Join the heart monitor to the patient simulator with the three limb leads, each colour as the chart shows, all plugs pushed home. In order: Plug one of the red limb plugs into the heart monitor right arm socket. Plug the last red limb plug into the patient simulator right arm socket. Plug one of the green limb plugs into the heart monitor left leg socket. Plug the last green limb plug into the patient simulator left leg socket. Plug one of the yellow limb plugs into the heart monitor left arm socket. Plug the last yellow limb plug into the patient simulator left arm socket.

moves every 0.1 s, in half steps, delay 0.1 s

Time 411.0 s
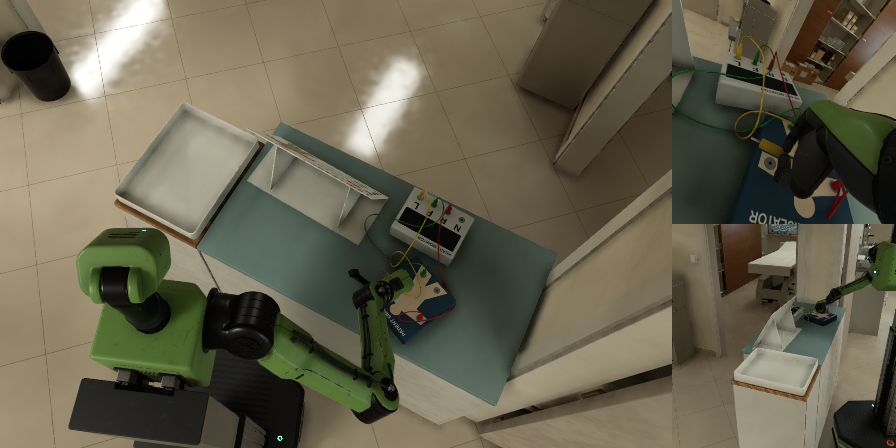C567 R557904374503599514587491549000t517536606i519554608m506544566r490542558e534827287

R500496513496462489500
R499496511496462489500
R499496511496464489500
R501496510498464488500
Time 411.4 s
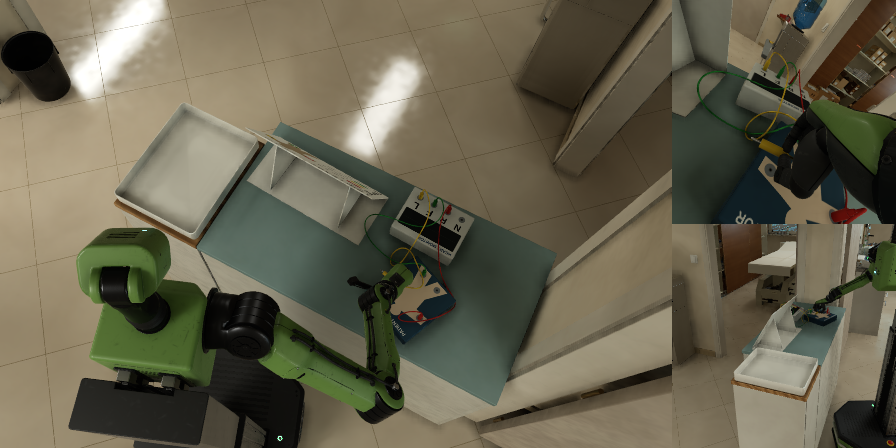C567 R558903377507599513569486571000t517536606i519554608m506544566r490542558e536824287

R501496510498464488500
R499496511500464485500
R499496511500464485500
R499496509500464485500
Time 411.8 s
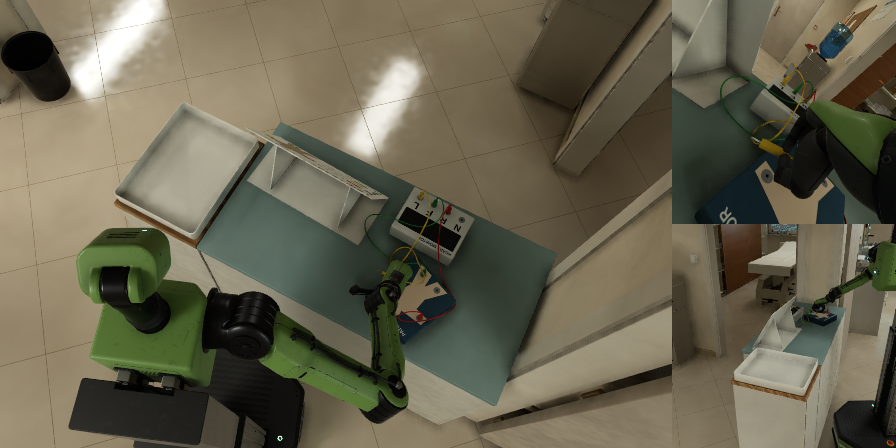C567 R558902379513598514545482588000t517536606i519554608m506544566r490542558e538822287

R500494506502466485500
R500494506502466485500
R498494507503466484500
R498494507503464482500
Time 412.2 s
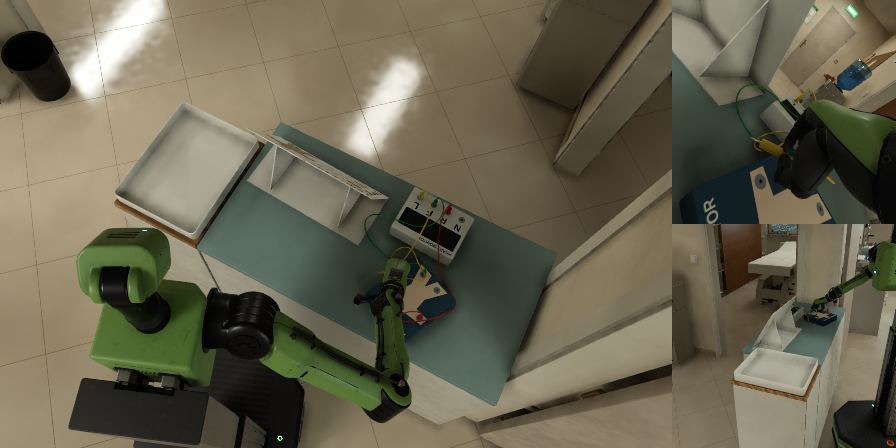C567 R558901381519597518523478595000t517536606i519554608m506544566r490542558e539820287

R499494504503466482500
R499492504505466482500
R499492503505466484500
R499492503507466481500
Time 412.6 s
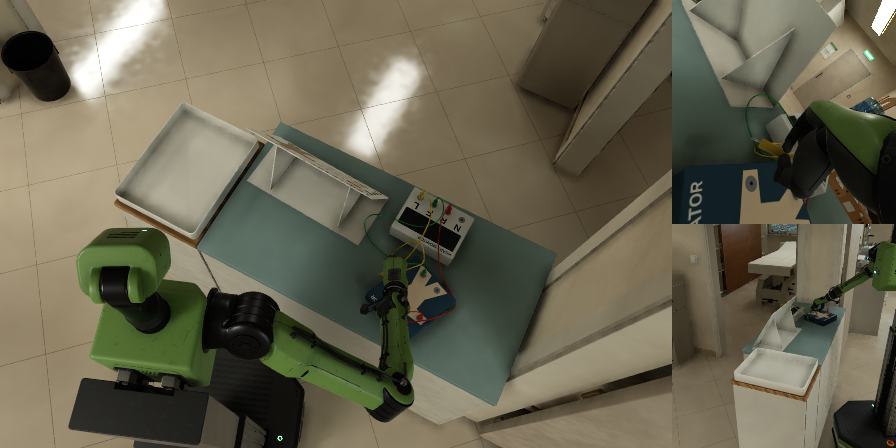C567 R558900382526593526492475596000t517536606i519554608m506544566r490542558e540819288

R499492503507468481500
R498492501507468481500
R497492499509468481500
R497492499509470481500
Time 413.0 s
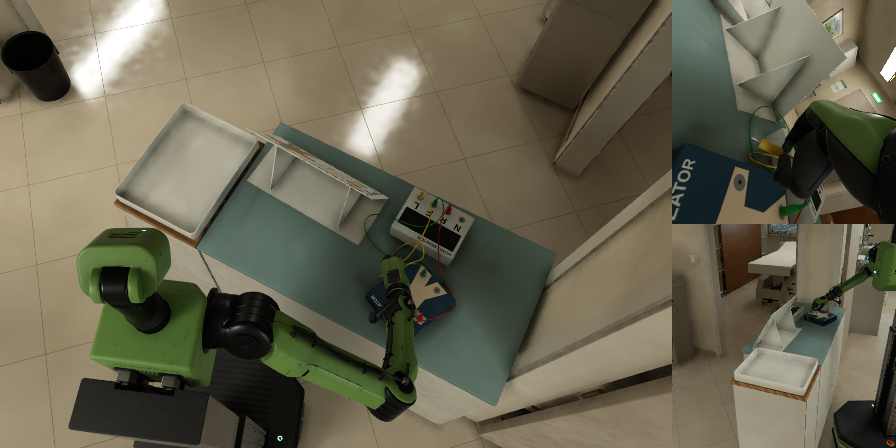C567 R558898383530588536470473591000t517536606i519554608m506544566r490542558e541817288

R498490501511470480500
R499490498512470477500
R499490496512470477500
R499490496512472479500
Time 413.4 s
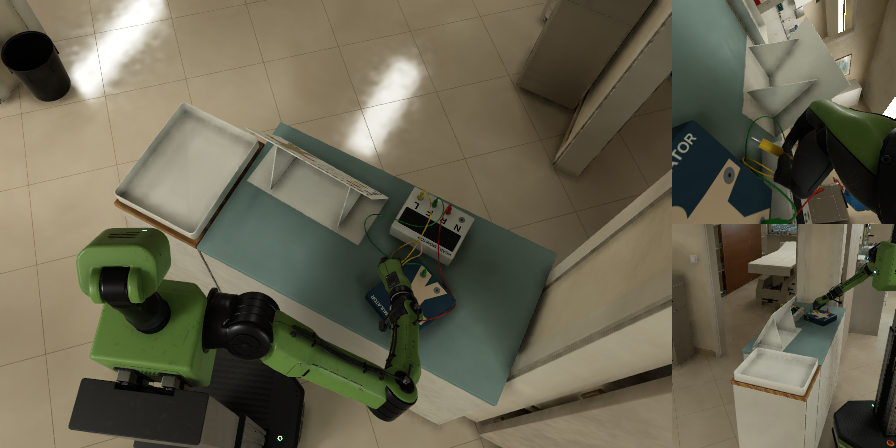C567 R558896384534579551444474578000t517536606i519554608m506544566r490542558e541817288

R498490494514474479500
R498492494516474476500
R498494492518476476500
R498494492519478475500
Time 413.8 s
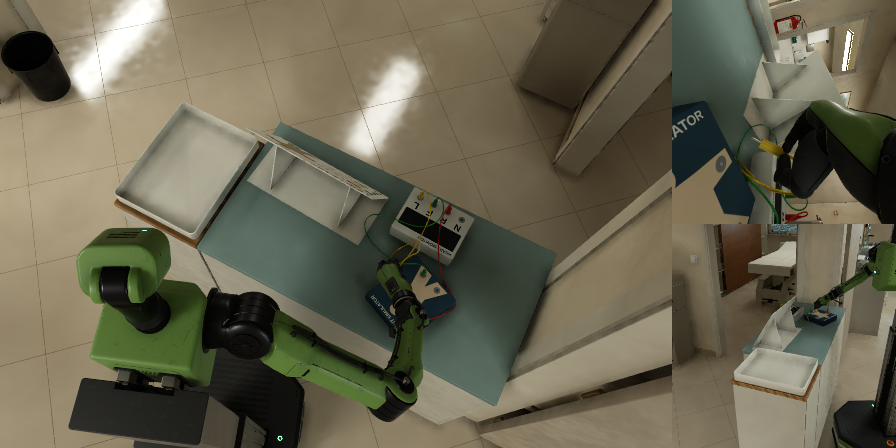C567 R558894383534568565426477563000t517536606i519554608m506544566r490542558e541817288

R499496490519480475500
R499500490521482473500
R498506488523486472500
R498510488523490472500
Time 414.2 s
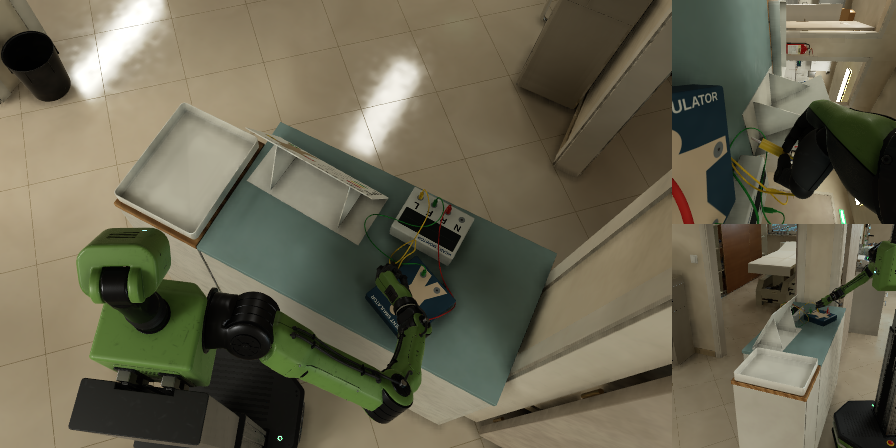C567 R558892382534552578414484548000t517536606i519554608m506544566r490542558e539820287

R498516488525494471500
R499520490523498472500
R500520492518502476500
R501518496511504482500
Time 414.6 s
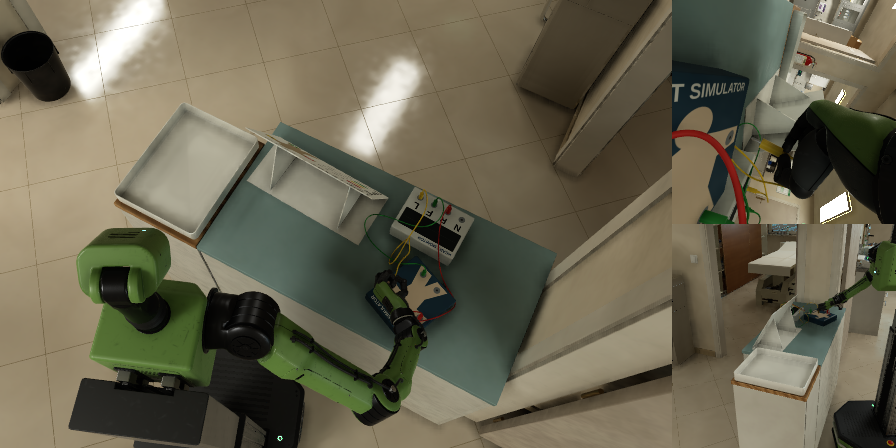C567 R558894380538533587410493542000t517536606i519554608m506544566r490542558e533828286

R499510498508502491500
hold
R500500500500500500500
hold
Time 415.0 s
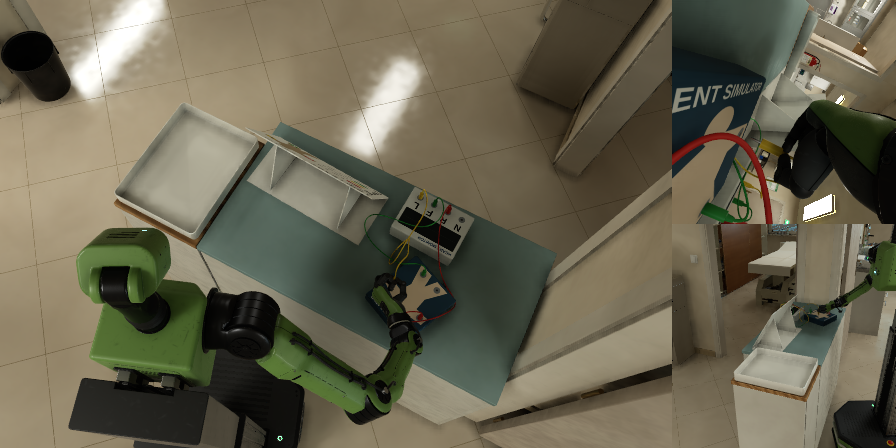C567 R558896379542521588410499543000t517536606i519554608m506544566r490542558e530832287

R500502500
R500506500501502497500
R501512502503506495500
R501516502501506496500
R501514502499506498500
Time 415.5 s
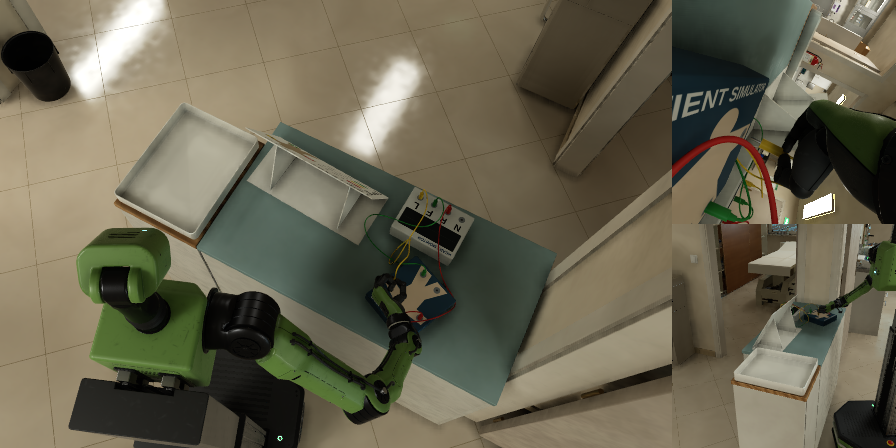C567 R558897379544520588411500545000t517536606i519554608m506544566r490542558e529833287

R500510500500504500500
R498508501
R498506501500502500500
R500506500500502500500
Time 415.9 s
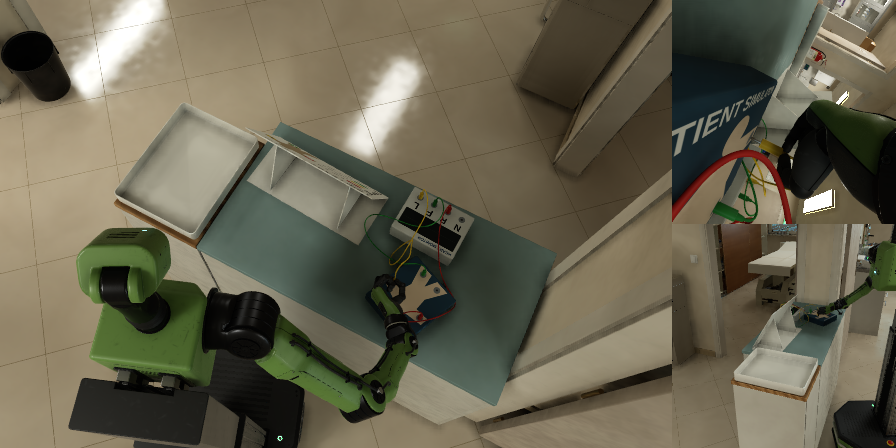C567 R558900379547520586412501547000t517536606i519554608m506544566r490542558e527835288

R500508500500502500500
R500508500500502500500t501504498i501496498
Ri501495498m500500499r500501499
Rt502505497i501494497m500500498r500501498
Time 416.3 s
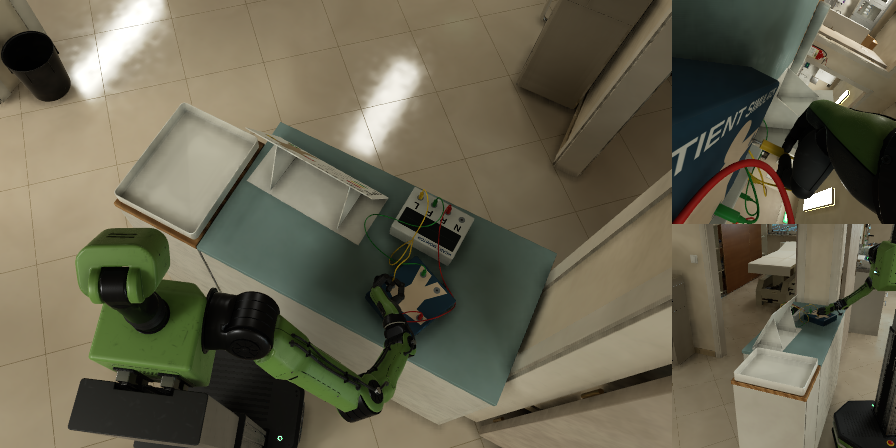C567 R558900380548519586413501549000t516536606i519554608m506544566r490542558e526836288

Rt502506497
Rt502507496i501493496m500501498
Rt502508496
R503500495
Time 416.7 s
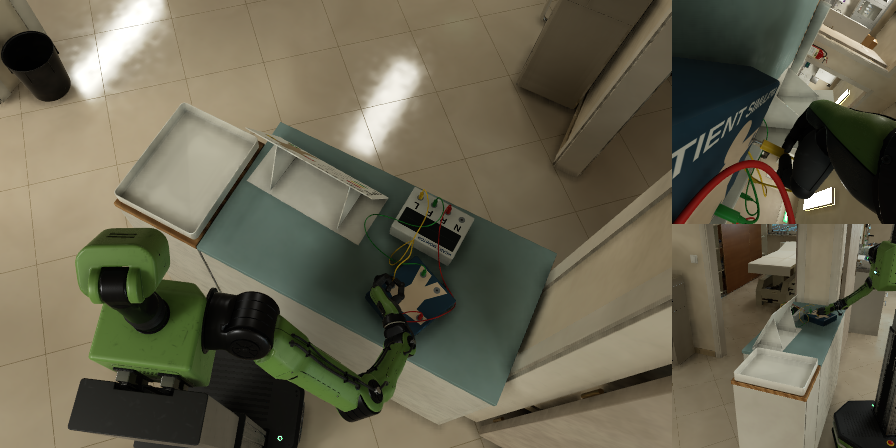C567 R558900380548519586413501549000t516537606i519554608m506545564r490543556e526836288

R503494495498496501500i502492496
R503494495r500501499
Rt501506497i501493496
Rt501504499i499496498
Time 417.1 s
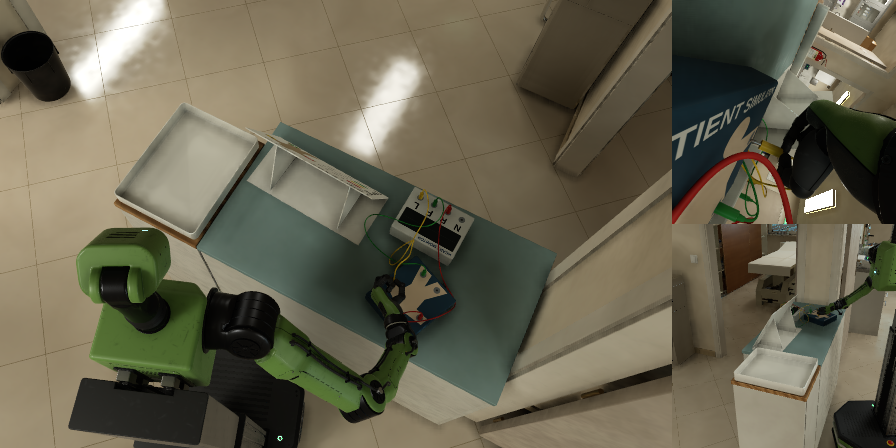C567 R558900379547520586412501548000t517537606i521553608m506545563r490543556e527835287

Rt501503499m500500501r500499501
Rm500499501
Rt501504498m500499502r500499502
hold
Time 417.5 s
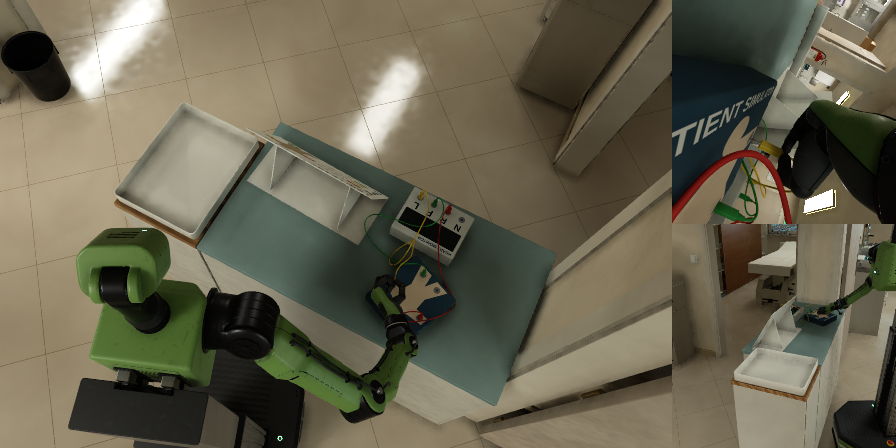C567 R558900379547520586412501547000t517537606i519553608m506545563r490543556e527835287

hold
hold
R496500501
R495500504
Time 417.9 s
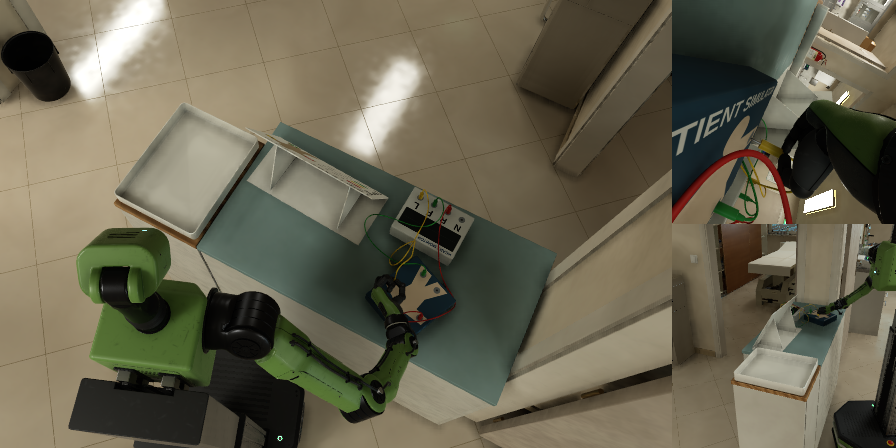C567 R558900379547520586412501547000t517537606i519553608m506544565r490542558e527835287

hold
hold
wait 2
R500502500
R500504500500502500500
